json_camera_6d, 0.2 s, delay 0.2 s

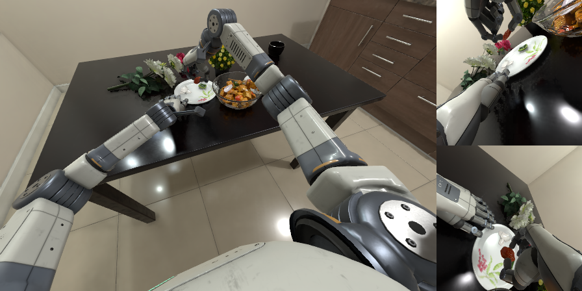R -79 -253 570, 7 43 90, -92 -32 22, 11, tips 17 28 106, 18 65 108, 6 44 65, -10 42 58, -22 41 53. L -159 -106 598, -4 35 94, 17 93 -34, 30, tips 55 -104 74, 26 -144 97, 4 -153 102, -17 -145 97, -40 -122 85. Camera 1145, 0 -59 -81
{"right": {"position": [-0.079, -0.253, 0.570], "rotation": [-0.385, 0.843, -0.375, -0.921, -0.321, 0.223], "gripper": 0.011, "thumb": [0.017, 0.028, 0.106], "index": [0.018, 0.065, 0.108], "middle": [0.006, 0.044, 0.065], "ring": [-0.010, 0.042, 0.058], "little": [-0.022, 0.041, 0.053]}, "left": {"position": [-0.159, -0.106, 0.598], "rotation": [0.984, -0.146, 0.101, 0.172, 0.925, -0.338], "gripper": 0.030, "thumb": [0.055, -0.104, 0.074], "index": [0.026, -0.144, 0.097], "middle": [0.004, -0.153, 0.102], "ring": [-0.017, -0.145, 0.097], "little": [-0.040, -0.122, 0.085]}}

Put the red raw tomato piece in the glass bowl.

{"right": {"position": [-0.003, -0.235, 0.545], "rotation": [-0.407, 0.831, -0.380, -0.911, -0.337, 0.237], "gripper": 0.000, "thumb": [0.017, 0.031, 0.105], "index": [0.018, 0.059, 0.106], "middle": [0.006, 0.044, 0.065], "ring": [-0.010, 0.042, 0.057], "little": [-0.022, 0.042, 0.052]}, "left": {"position": [-0.160, -0.105, 0.600], "rotation": [0.984, -0.147, 0.103, 0.174, 0.921, -0.348], "gripper": 0.028, "thumb": [0.056, -0.104, 0.075], "index": [0.026, -0.140, 0.100], "middle": [0.004, -0.153, 0.102], "ring": [-0.017, -0.145, 0.098], "little": [-0.040, -0.122, 0.085]}}
